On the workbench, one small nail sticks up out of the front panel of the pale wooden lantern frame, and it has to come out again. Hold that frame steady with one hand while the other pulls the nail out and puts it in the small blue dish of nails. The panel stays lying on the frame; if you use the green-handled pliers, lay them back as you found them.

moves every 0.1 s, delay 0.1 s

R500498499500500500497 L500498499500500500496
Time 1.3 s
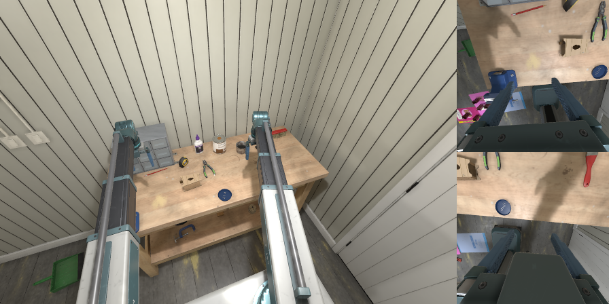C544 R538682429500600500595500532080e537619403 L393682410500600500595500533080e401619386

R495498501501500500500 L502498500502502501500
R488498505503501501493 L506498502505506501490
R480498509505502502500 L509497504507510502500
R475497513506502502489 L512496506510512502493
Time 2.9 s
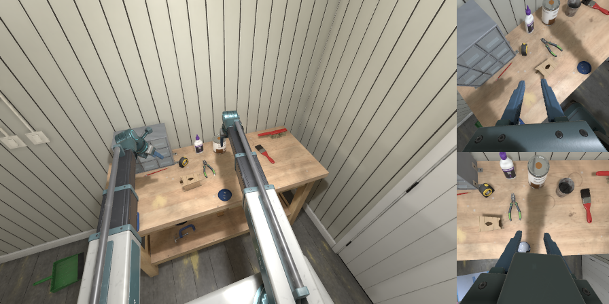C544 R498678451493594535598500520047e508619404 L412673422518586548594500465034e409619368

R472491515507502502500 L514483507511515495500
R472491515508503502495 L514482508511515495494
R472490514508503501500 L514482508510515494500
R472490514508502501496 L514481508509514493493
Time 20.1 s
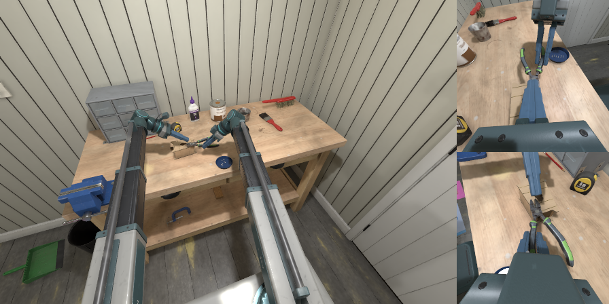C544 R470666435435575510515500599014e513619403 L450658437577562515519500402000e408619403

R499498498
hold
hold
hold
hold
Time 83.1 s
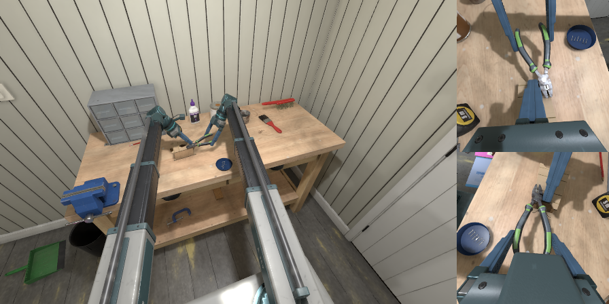C543 R474672452452584475452499588076e506619443 L451672447552584516530500404000e422619412

R500498500500499501500
R499497500499499502500
hold
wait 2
R500498498500501501500
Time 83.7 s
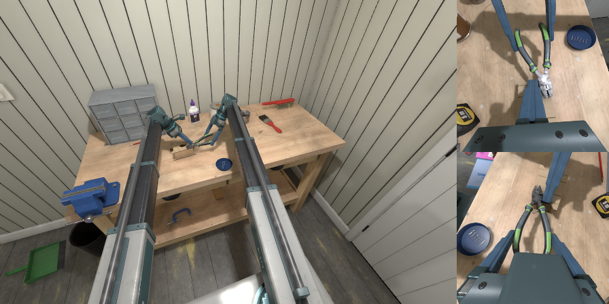C543 R474671452452584474452500588076e507619444 L451671447552584516530500404000e422619412

R501498497500502501500
R501498497500503501500
R501498496500503501500
R502498496500504501500
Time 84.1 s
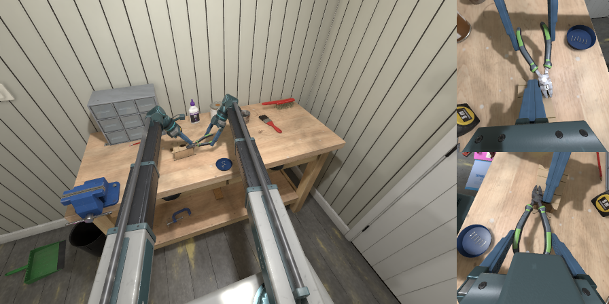C543 R474671451451583475455500589076e507619442 L451672446552584516530500404000e422619412

R502498496500504501500
R501498496501504501500
R501498496501503501500
hold
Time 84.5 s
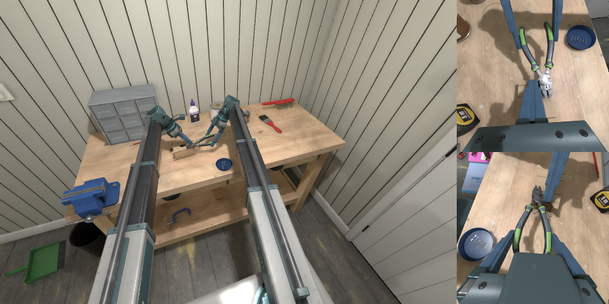C543 R475671450449583478460499592076e509619439 L451672447552584516530500404000e422619412

hold
hold
R500497499499500501500
R500496499499500502500
hold
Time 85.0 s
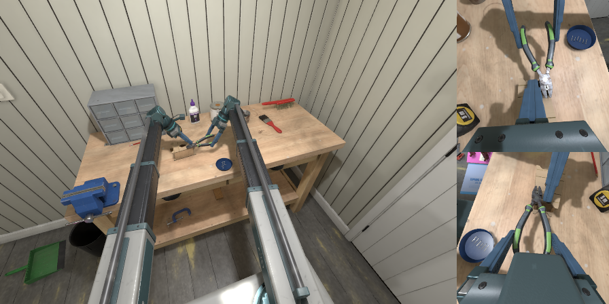C543 R475671450448583478461500592076e509619438 L451671447552584516530500404000e422619412

hold
hold
R499498501501498501500
R499498502501496501500
R498498503500496501500
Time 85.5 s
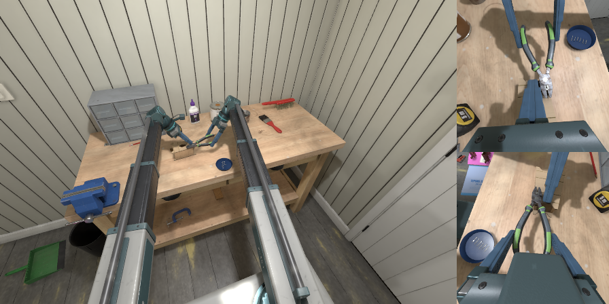C543 R475671450448582478461500592076e510619439 L451671447552584516530500404000e422619412

R498498503500495501500
R498498503500495501500
R498498503500496501500
R498499503501496501500
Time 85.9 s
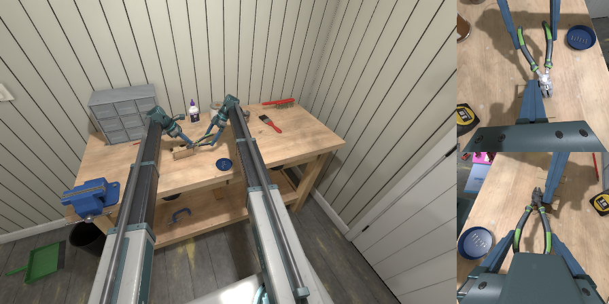C543 R474670451449582475456500590076e509619442 L451671447552584516530500404000e422619412

R498499503501496501500
hold
R499499501500498500500
hold
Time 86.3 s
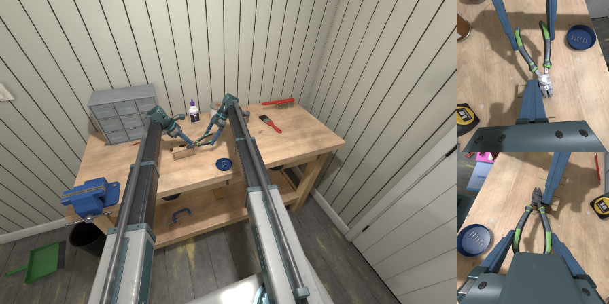C543 R474670452450582473452499588076e508619444 L451672447552584516530500404000e422619412

hold
hold
R500498499500500501500
R500497499499500502500
hold
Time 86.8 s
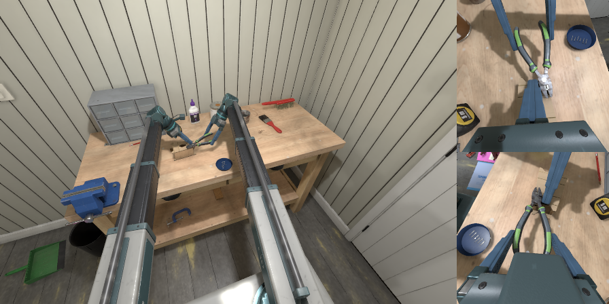C543 R474670452450582473452499588076e508619444 L451672447552584516530500404000e422619413

hold
hold
hold
hold
R500498500
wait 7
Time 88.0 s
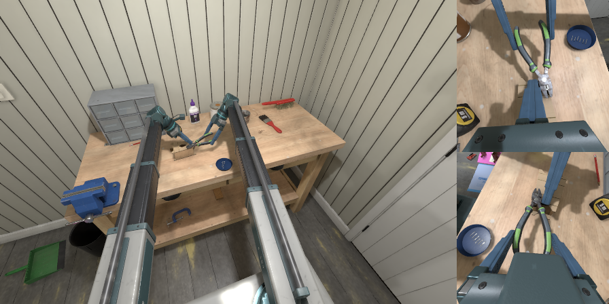C543 R474670452449581472452500588076e508619445 L451672447552584516530500404000e422619412

hold
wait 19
R500498499500500501500
R500497499
R500497498499501501500
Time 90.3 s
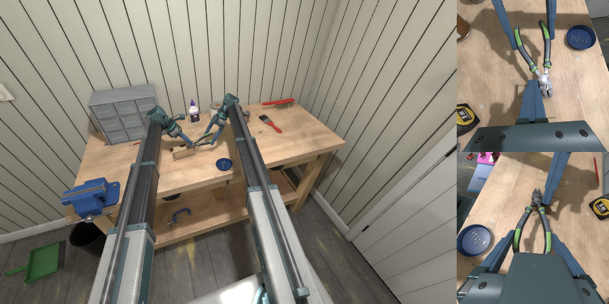C543 R474670452448581473452499588076e508619444 L451672447552584516530500404000e422619413

hold
R500497498500501501500
R500498498500501502500
R500498498500501501500
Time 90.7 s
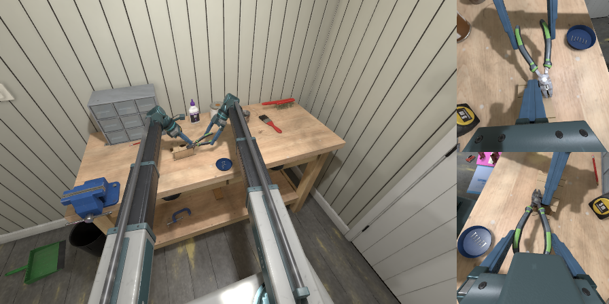C543 R474670452448581473454500589076e509619444 L451671446552584516530500404000e422619412

R500498498500501501500
R500497498500501501500
R500497498500501501500
hold
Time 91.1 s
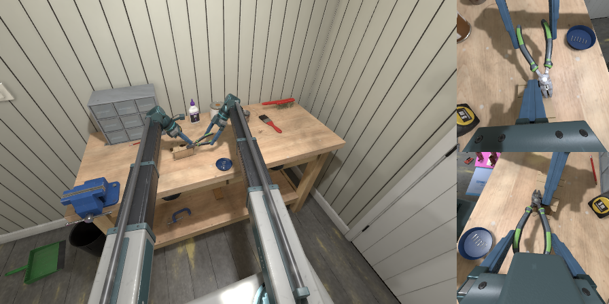C543 R474669451447580474456500590076e510619443 L451671447552584516530500404000e422619412

hold
hold
R500497499501500501500
hold
hold
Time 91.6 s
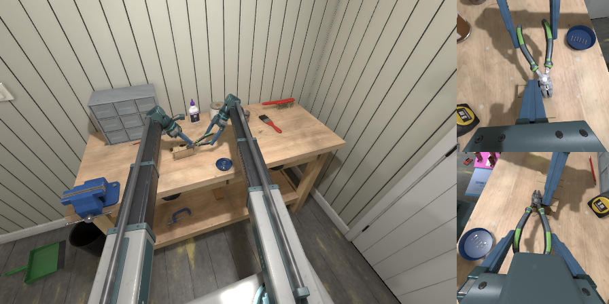C543 R474669451446580474457500590076e510619442 L451671447552584516530500404000e422619412

hold
R500497500500499501500
hold
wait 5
R500497499
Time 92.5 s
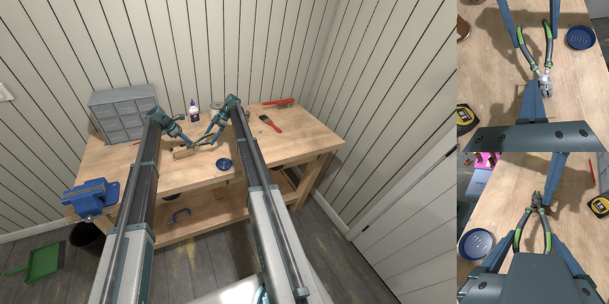C543 R474669451446580474456500590076e510619442 L451671447552584516530500404000e422619412

R500497499500500501500
hold
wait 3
R499497500500499501500
hold
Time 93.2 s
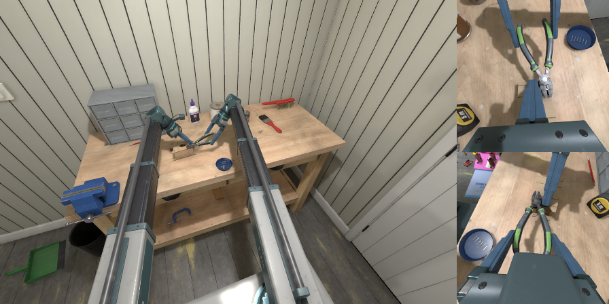C543 R474669451445579474457500590076e511619442 L451671447552584516530500404000e422619412

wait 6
R500497499500499501500
hold
hold
hold
R500497500500499501500
hold
hold
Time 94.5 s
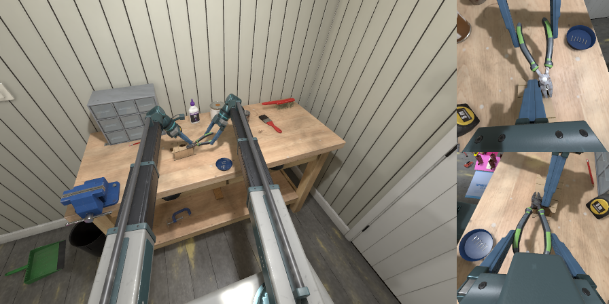C543 R474668451444579473457500590076e511619443 L451671447552584516530500404000e422619412

hold
hold
hold
R500497499
hold
R500497500500499501500
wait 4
R500497499
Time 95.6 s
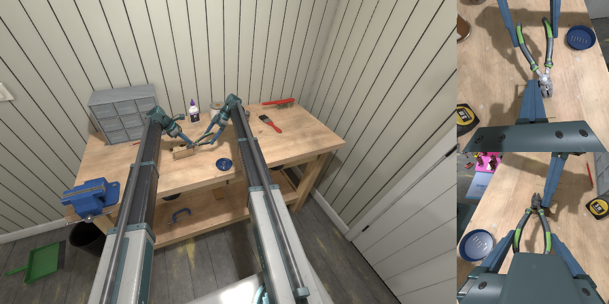C543 R474668451444578473457499590076e511619443 L451671447552584516530500404000e422619412

hold
R500497499500499501500
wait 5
L500496499501500498500
L501490499502500494500
L504483495503500489500
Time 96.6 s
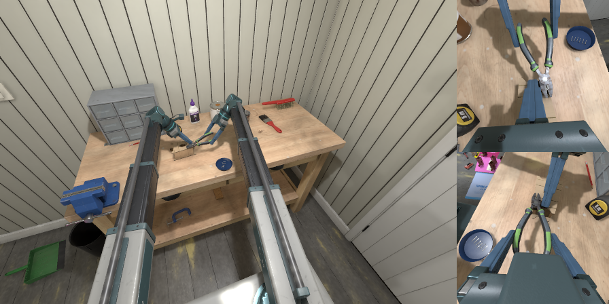C544 R474668450443577473456499590076e512619442 L451671446554582517530500405000e422619411

L508479489504500488500
R500496499 L512481484504500490500
L514487481502500494500
L513492483501500497500
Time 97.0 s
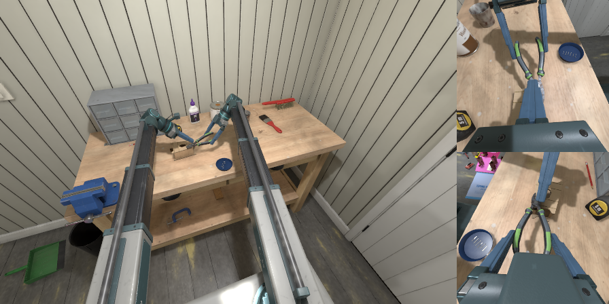C544 R474668450443578473456499590076e512619442 L455665441566572520530500404000e418619405

L510495487
L505497493
hold
hold
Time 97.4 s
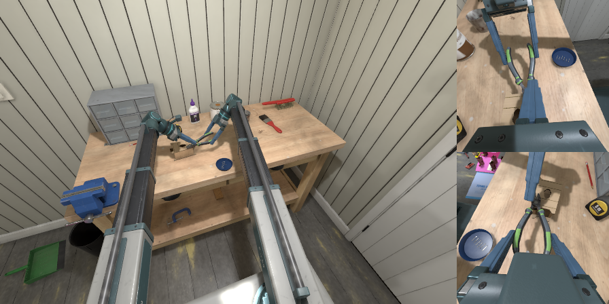C544 R474668450443578473456499590076e512619442 L458664437567571521530500405000e421619400

L500497499
hold
L495495499501500498500
L487491498501500496500
L475486498502500493500
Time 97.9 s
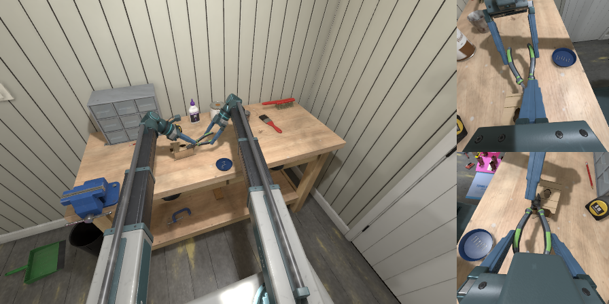C544 R474668450443578473456499590076e512619442 L457663437568570521530500404000e420619400

L465483497503500491500
L457483497503499492500
L455487496502499494500
L453492496
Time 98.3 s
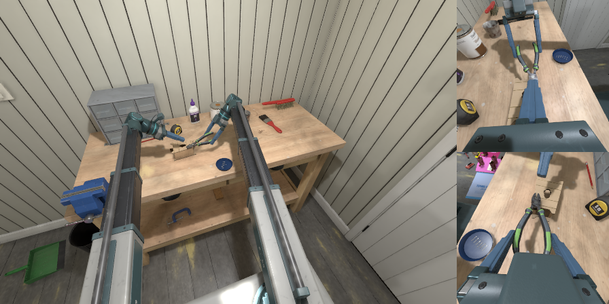C544 R474668450443578473456499590076e512619442 L442658437575561524530500405000e404619398

L453497496
L459499496500500501500
L469500497
L481500497500499501500
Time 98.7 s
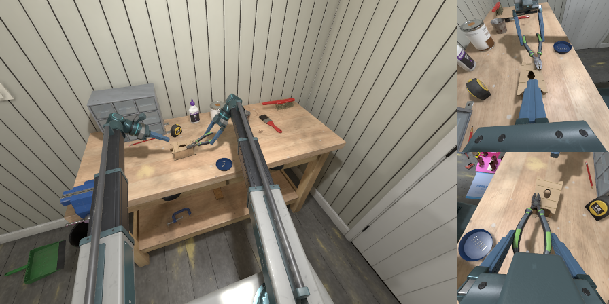C544 R474668450443578473456499590076e512619442 L424657435576560524531500405000e387619397

L492499498
hold
hold
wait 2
R500499499 L500500499
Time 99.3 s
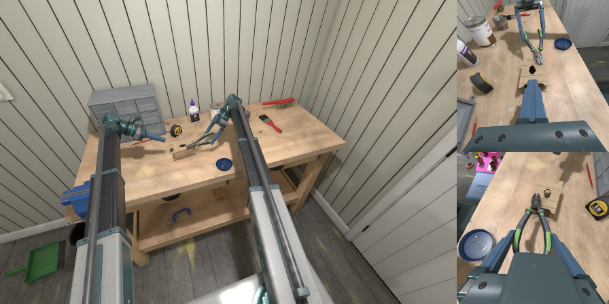C544 R474668450443578473456499590076e512619442 L420658435575561525531500405000e383619396

R500503499e500506501 L500504499e499506503
R500507499e500510501 L500508499e499510503
R500507499e499508500 L500506500e499508503
hold
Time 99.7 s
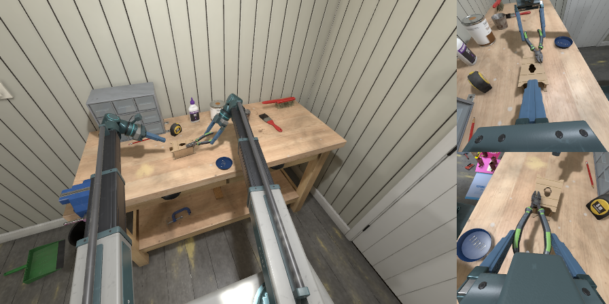C544 R474667450442577473456499590076e512618442 L420658435575561525531500405000e383618397

L500498499
hold
R500497498500500500490
hold
hold
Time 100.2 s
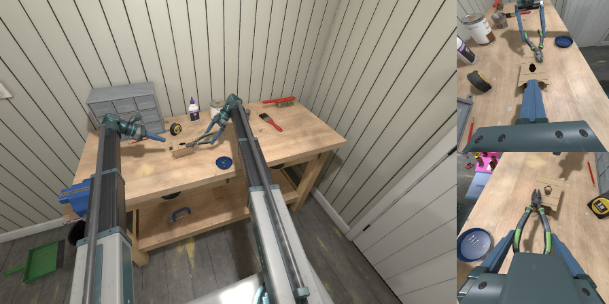C544 R474668450443577473456499590076e512619442 L420658435575561525531500405000e383619397

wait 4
R500496499
R500495499499500501500
R500494499499500502500
R500492499499500503500
R500491499499500504500
R500491499498500504500
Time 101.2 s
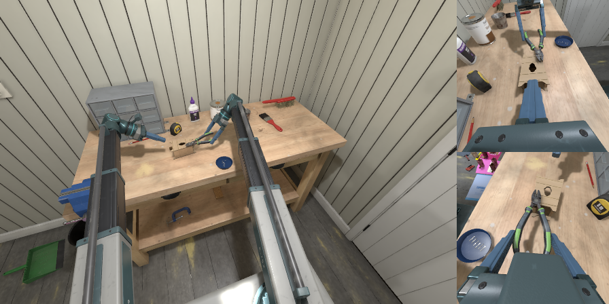C544 R474667450441576472456499590076e513619442 L420658435575561525531500405000e383619397

R500492499
R500493499499500503500
R500494499
hold
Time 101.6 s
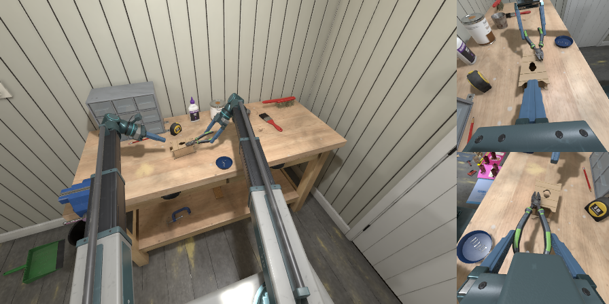C544 R474665450439573471456499590076e514619443 L420658435575561525531500405000e383619397

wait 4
R500496499
hold
hold
R500498499 L500499499
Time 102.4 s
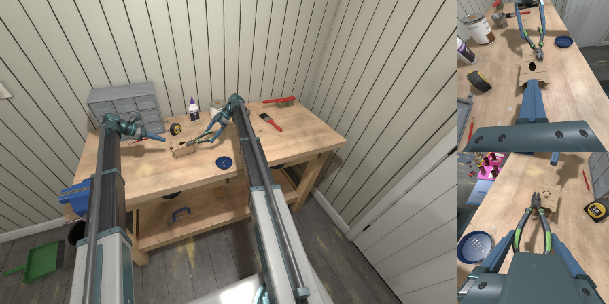C544 R474665450438573471456499590076e515619443 L420658435575561525531500405000e383619397

R500502499e500506502 L500504499e499506502
R500506499e500510502 L500508499e500510502
R501505499e500508502 L500506499e500508502
R501501499
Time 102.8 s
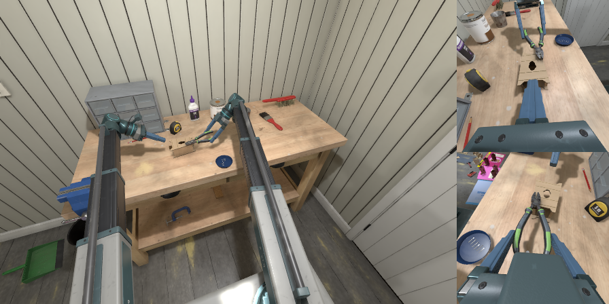C544 R474665450438572470456499590075e515618443 L420658435575561525531500405000e383618397

hold
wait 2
R500496499499500501500
R500495499499500502500
R500492499499500503500
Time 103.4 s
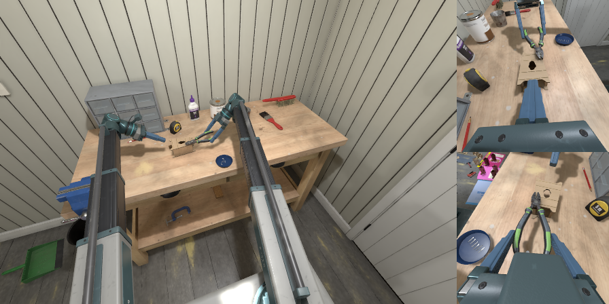C544 R474665450438572470456499590075e515619443 L420658435575561525531500405000e383619397

R500491499498500504500
R500491499498500504500
R500492499499500504500
R501494499
